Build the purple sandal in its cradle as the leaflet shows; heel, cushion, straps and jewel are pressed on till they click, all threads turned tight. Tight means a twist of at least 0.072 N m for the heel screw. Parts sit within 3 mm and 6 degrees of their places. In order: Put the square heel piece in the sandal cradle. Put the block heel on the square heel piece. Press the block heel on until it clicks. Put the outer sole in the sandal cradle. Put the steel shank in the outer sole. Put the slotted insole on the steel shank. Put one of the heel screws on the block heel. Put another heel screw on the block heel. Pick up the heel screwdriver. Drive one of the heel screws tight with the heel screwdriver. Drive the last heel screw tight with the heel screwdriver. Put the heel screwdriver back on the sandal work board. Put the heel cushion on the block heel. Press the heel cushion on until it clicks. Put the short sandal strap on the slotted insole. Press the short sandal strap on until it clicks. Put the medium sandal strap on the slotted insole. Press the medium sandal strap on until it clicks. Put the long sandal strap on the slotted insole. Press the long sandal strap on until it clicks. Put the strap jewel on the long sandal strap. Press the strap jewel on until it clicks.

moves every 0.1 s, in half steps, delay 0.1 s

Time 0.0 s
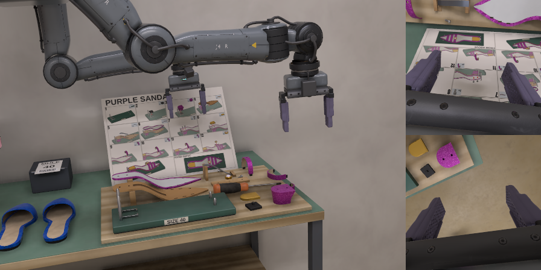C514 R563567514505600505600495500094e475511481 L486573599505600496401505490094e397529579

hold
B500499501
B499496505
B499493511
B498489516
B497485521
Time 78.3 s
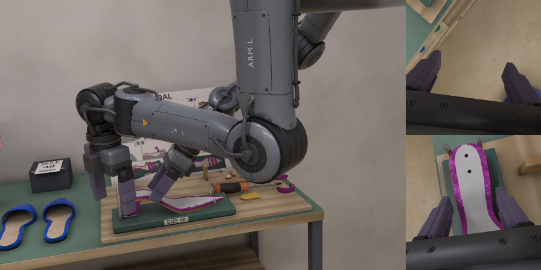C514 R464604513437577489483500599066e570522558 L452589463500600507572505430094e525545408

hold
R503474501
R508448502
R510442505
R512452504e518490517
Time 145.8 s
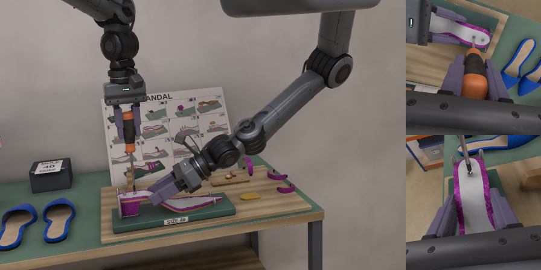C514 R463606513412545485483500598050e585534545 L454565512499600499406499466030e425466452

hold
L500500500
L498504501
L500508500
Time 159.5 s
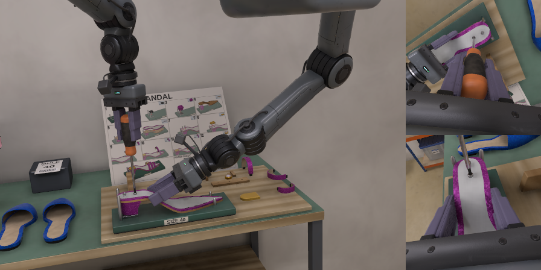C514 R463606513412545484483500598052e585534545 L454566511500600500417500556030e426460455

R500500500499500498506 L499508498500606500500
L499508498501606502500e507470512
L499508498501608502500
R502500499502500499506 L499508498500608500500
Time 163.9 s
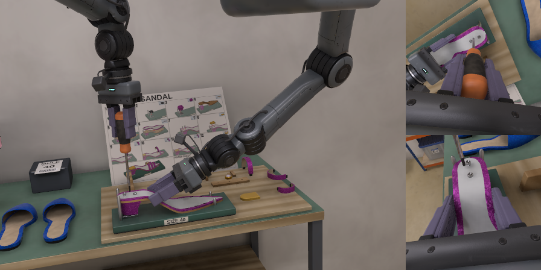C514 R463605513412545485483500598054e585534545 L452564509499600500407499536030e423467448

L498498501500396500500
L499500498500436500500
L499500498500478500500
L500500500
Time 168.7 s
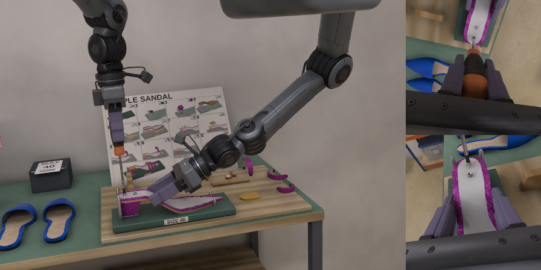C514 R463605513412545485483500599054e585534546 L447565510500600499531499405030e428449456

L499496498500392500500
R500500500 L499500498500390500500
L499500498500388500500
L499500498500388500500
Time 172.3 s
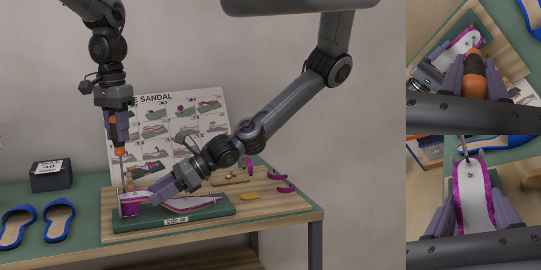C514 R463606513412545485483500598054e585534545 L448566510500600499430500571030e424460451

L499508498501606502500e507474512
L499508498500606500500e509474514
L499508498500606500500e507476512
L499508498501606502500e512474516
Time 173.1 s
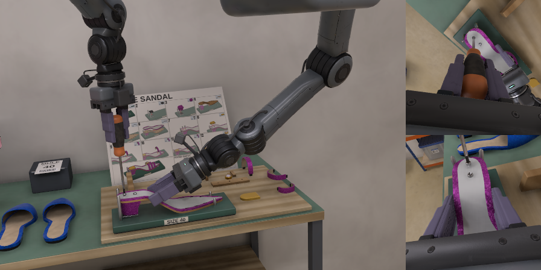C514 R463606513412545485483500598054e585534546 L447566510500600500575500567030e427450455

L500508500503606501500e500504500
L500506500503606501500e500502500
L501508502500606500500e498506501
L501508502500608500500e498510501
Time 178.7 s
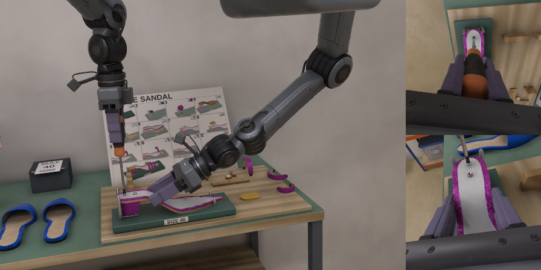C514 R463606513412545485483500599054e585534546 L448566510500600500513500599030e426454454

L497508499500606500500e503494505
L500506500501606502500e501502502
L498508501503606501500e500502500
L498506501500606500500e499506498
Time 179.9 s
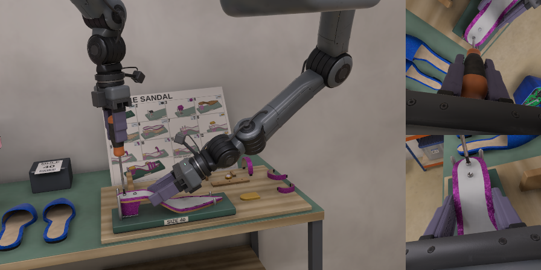C514 R463606513412545485483500599054e585534545 L447566510500600499555499417030e427450456

L502506499502562499500
L502506499502522499500
hold
hold
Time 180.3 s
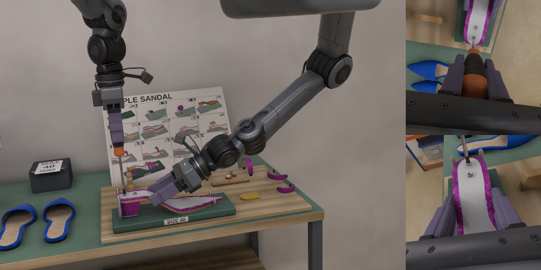C514 R463606513412545485483500599054e585534546 L447566510500600500521499402030e427450456

L502500499500490500500
L500492500500472500500
L500490500502436499500
L499492498502404499500
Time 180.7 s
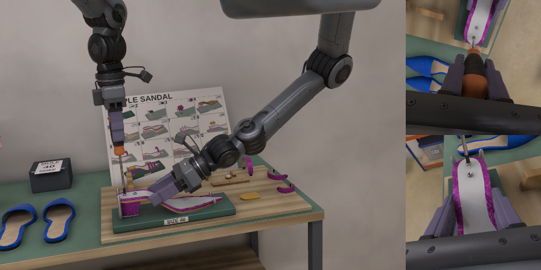C514 R463605513412545485483500599054e585534546 L447565510500600500537500407030e427450455

L499498498500392500500
L497498499500388500500
L499500498500388500500
L501500497500388500500
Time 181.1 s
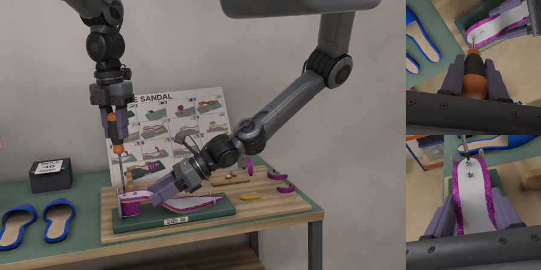C514 R463605513412545485483500598054e585534546 L447564510501600501594500465030e424457451

L502500499500388500500
L500500500500388500500
L502500499500388500500e497522492
L501500497500388500500
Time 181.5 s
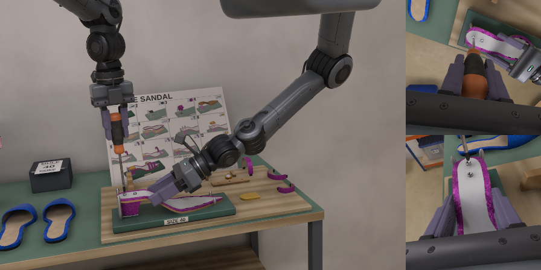C514 R463605513412545485483500598054e585534546 L447565510500600501587500548030e423463448

L500500500500388500500
L502502499500388500500e501518497
L503500501500390500500e501498502
L501500502500390500500e502494506
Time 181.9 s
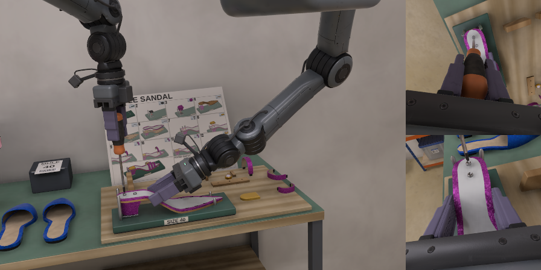C514 R463605513412545485483500598054e584534545 L448565509500600501520499598030e422468446

L501500502500388500500e502494506
L503498501500388500500
L501498502500388500500e501500502
L500502500500388500500e501500502
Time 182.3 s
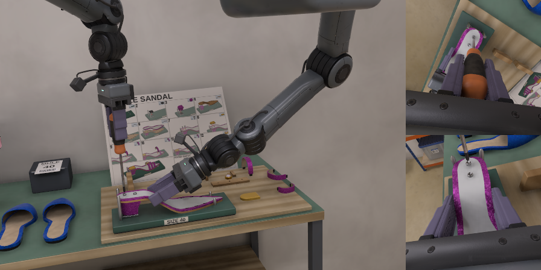C514 R463606513412545485483500598054e585534546 L448565510499600500439499579030e423468447

L499500503500388500500e502494506
L501500502500388500500e501498502
L501498502500388500500e501496502
L498500501500396500500e500494500
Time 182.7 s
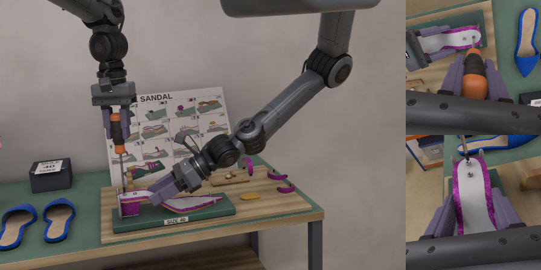C514 R463605513412545485483500598054e585534546 L448565510499600500400499505030e423467448

L498500501500436500500
L500500500500478500500
hold
hold
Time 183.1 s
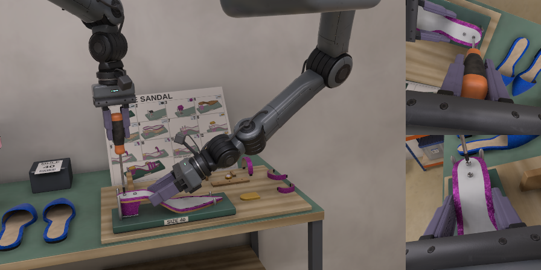C514 R463606513412545485483500598054e585534546 L448565510499600499406499466030e423467448

L500504500
L500508500
L500510500
L500508500500508500500
L502508499500544500500
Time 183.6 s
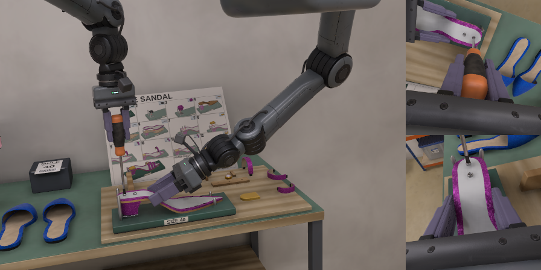C514 R463606513412546485483500598054e585534546 L448566510499600499406499466030e423468449

L502508499500584500500e502482506
L501508497500602500500e502472506
L501508497500606500500
L501508497500606500500
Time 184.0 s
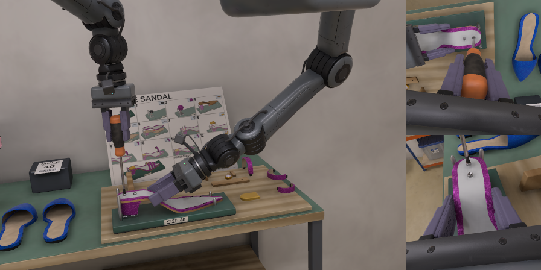C514 R463606513412545485483500598054e585534546 L448566510500600499402500518030e423464450

L501508497500606500500
L501508497500606500500e502472511
L501508497501608502500e504470510
L501508497501608502500e507476512
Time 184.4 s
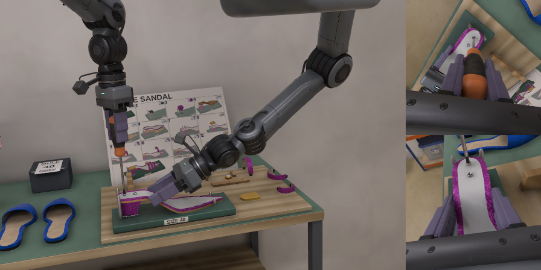C514 R463606513412545485483500599054e585534546 L448566510500600500445500584030e424458452

L499506498500606500500e507474512
L499508498500606500500
L499508498501606502500
L499506498501606502500e503490505
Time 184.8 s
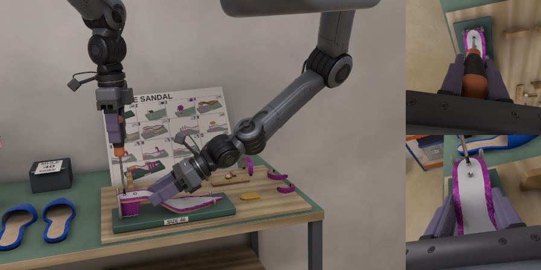C514 R463606513412545485483500599054e585534546 L448566510500600500523500597030e426452454

L497506499500606500500e501498502
L498506501500606500500e500504500
L498506501500608500500e500508500
L500506500501606502500e502500503
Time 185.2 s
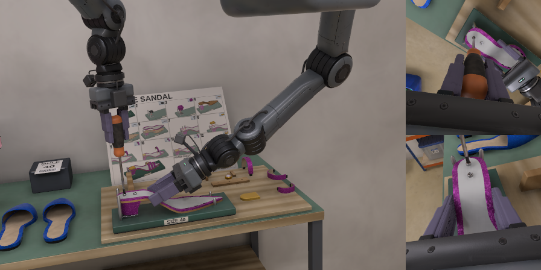C514 R463606513412545485483500599054e585534546 L447566510500600500586500551030e427451455

L500506500503606501500e501502502
L499506503500608500500e502500503
L499506503500606500500e501508502
L501506502502606499500
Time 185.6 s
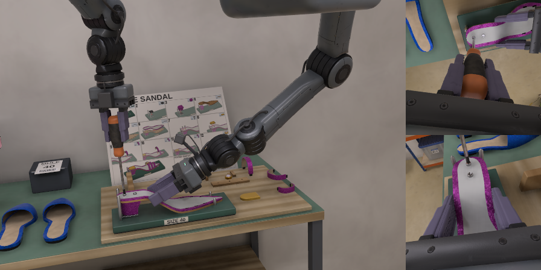C514 R463606513412545485483500599054e585534546 L447566510500600500596500472030e427450456

L502506499502606499500e497504499
L503506501503606501500e497508499
L501506502502600499500e500506500
L501506502500562500500
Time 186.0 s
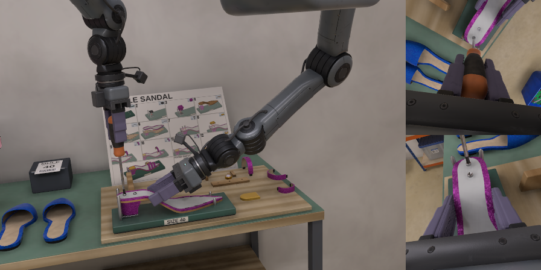C514 R463606513412545485483500598054e584533545 L447566510500600500547500412030e427450456

hold
L502506499503504501500
hold
hold
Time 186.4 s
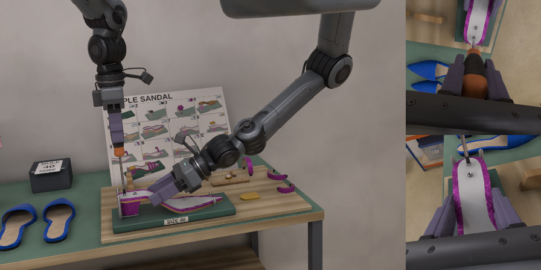C514 R463606513412545485483500599054e585534546 L447566510500600499521499402030e427450456

L500500500502488499505
L500492500502470499500
L500490500500436500500
L497492499500404500500
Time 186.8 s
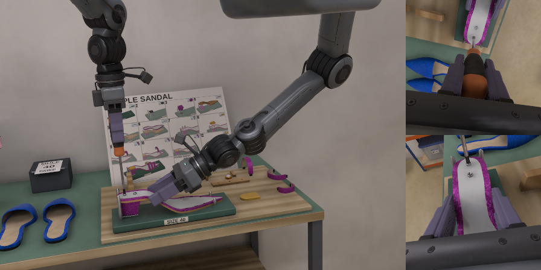C514 R463606513412545485483500599054e585534546 L447566510500600500531500405030e427451455

L499496498500392500500
L499498498500390500500
L499500498500388500500
L499502498500388500500
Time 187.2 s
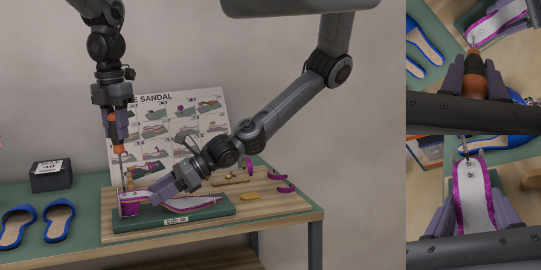C514 R463605513412545485483500598054e585534546 L447565510500600500589500455030e424456451

L502500499500388500500
L502500499501388502500
L502500499501388502500e497522492
L502500499500388500500
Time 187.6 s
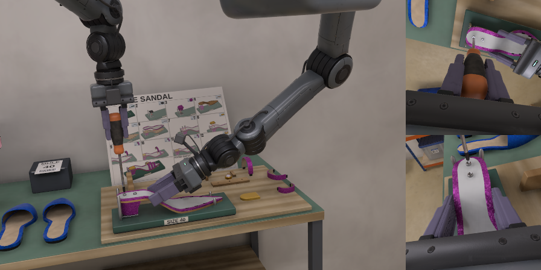C514 R463606513412545485483500598054e585534546 L447565510500600500592500539030e423463448

L500500500500388500500
L502502499500388500500e500516496
L502500499500388500500e500498500
L500498500500388500500e500498500
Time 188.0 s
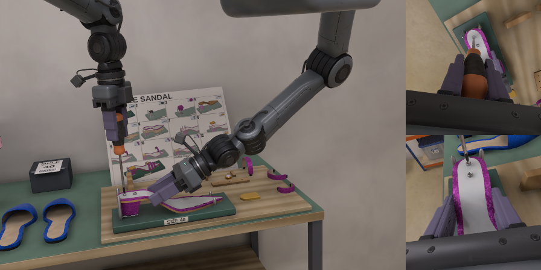C514 R463606513412545485483500598054e585534546 L448565509499600500531500595030e422468447

L501500502500388500500e501498502
L501500502500388500500e501502502
L501500502500388500500e502492506
L501500502500388500500
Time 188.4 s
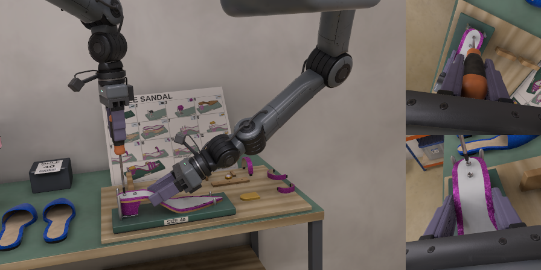C514 R463606513412545485483500598054e584534546 L448565510499600500448500585030e423468447

L501498502500388500500e501502502
L500500500500388500500e501500502
L499500503501388502500e501500502
L501500502500396500500e500496500
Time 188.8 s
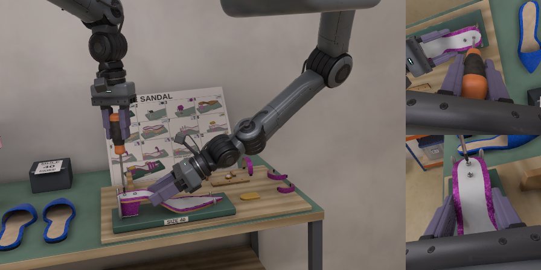C514 R463606513412545485483500598054e585534546 L448565510499600499401500516030e423468448

L500500500500436500500
L498498501500478500500
hold
L500500500
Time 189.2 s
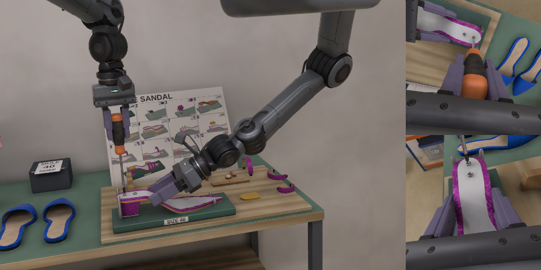C514 R463606513412545485483500598054e585534546 L448565510500600499406499466030e423468448

hold
L500504500
L500508500
L500510500
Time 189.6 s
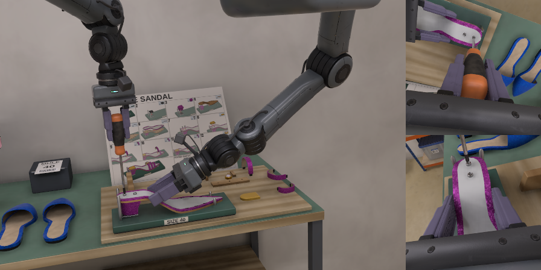C514 R463606513412545485483500598054e585534546 L448566510500600499406499466030e423468448

L500510500500506500500
L502508499500544500500e502488506
L501508497500586500500e500478504
L501508497500602500500e502480506
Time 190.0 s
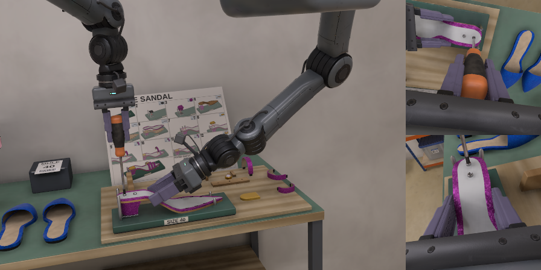C514 R463606513412545485483500598054e585534546 L448566510500600499401500489030e423467449

L501508497500606500500e503480508
Re501500502 L501508497500606500500e504476510
L501508497501606502500e504476510
L501508497501606502500e504476510
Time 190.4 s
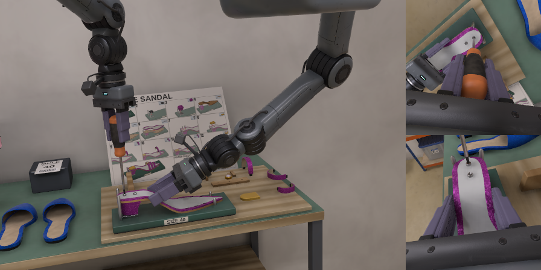C514 R463606513412545485483500599054e585534546 L448566510500600500423500564030e424461451

L501506497501606502500e507478512
L499506498501606502500
L499506498500608500500
L497506499500608500500e507472512
